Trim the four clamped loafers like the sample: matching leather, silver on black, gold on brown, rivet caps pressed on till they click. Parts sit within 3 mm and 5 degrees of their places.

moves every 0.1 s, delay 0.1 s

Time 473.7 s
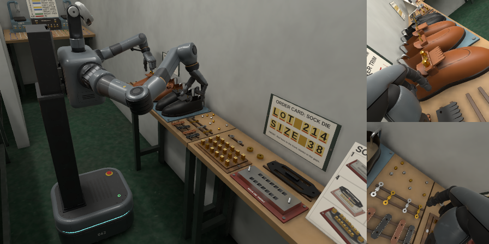C528 R513630561472593474590534525071t517487622i529605623m506544575r487541567e458607495 L440661738501600500437501578045t517495623i527412625m506457575r487460566e355629711

L499521501
L500513500500500501500
L500505500
hold
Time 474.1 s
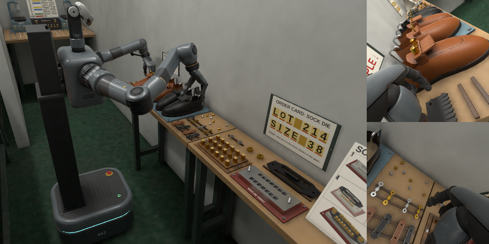C528 R513630561472592474590534525071t517487622i529605623m506544575r487541567e458607495 L440668738500600500437500577045t517495623i527412625m506457575r487460566e356631710

hold
hold
L501505499
L502510499
L501513499500501500500
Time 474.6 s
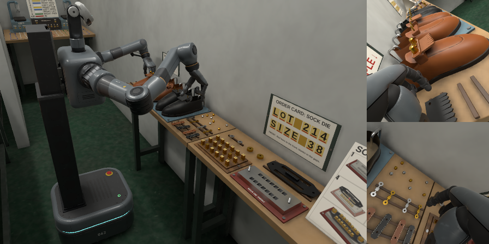C528 R513630561472593474590534525071t517487622i529605623m506544575r487541567e458607495 L440670738500600500437500577045t517495623i527412625m506457575r487460566e356632710

L501512499
L500510499
L500507500
hold
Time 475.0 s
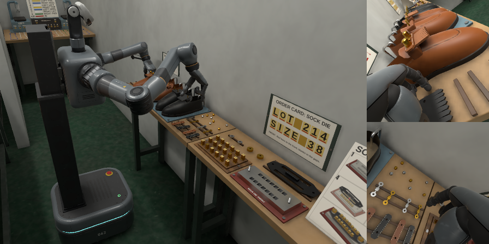C528 R513630561472592474590534525071t517487622i529605623m506544575r487541567e458607495 L440674738500600500437500578045t517495623i527412625m506457575r487460566e356633709

hold
hold
Lt500495500i500506500
hold
Li500506500
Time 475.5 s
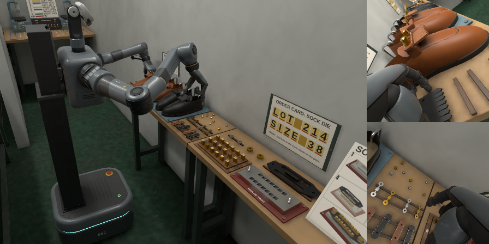C528 R513630561472592474590534525071t517487622i529605623m506544575r487541567e458607495 L440674738500600500437500578041t517493623i527415625m506457575r487460566e356633709

Lt500496500i500505500
Li500505500
Lt500497500i500505500
hold
Lt500489500i499510499m500500497r500500498
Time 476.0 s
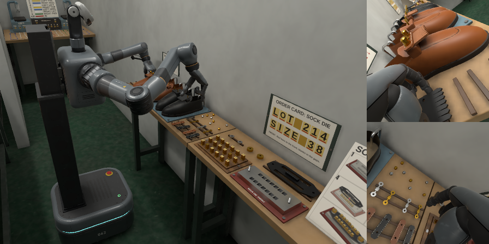C528 R513630561472592474590534525071t517487622i529605623m506544575r487541567e458607495 L440674738500600500437500578035t517490623i526421625m506457575r487460566e356633709

Lt501481498i499517497r500500497
Lt502480498i499518497m500500497
Lt502479497i498520496m500500497r500500497
Lt503479497i498521496m500500497r500500497
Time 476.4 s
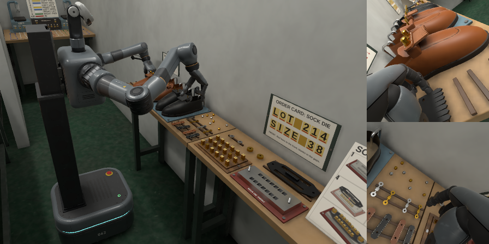C528 R513630561472592474590534525071t517487622i529605623m506544575r487541567e458607495 L440674738500600500437500578032t515488623i526422625m506456571r487460563e356633709

Lm500500497
Lm500500497r500500497
hold
L500496500t504480497m500500497r500499497
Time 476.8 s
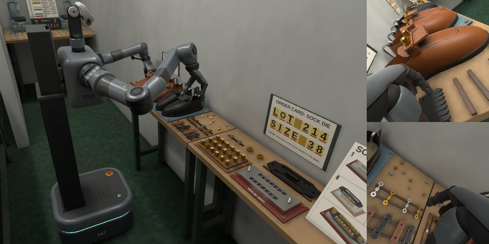C528 R513630561472592474590534525071t517487622i529605623m506544575r487541567e458607495 L440674738500600500437500578032t515487623i526422625m506456568r487459560e356633709

L500488499e497493503
L500477499t505480497m500500497r500499498
L501469499
L505462495
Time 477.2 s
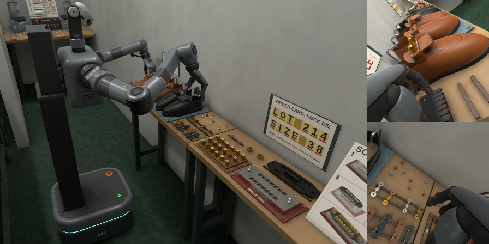C528 R513630561472592474590534525071t517487622i529605623m506544575r487541567e458607495 L440667738500600500437500578032t516488623i526422625m506456565r487458557e355631710

L510457489500499500500m500499499r500499499
L517458482
L525464473
L532474467
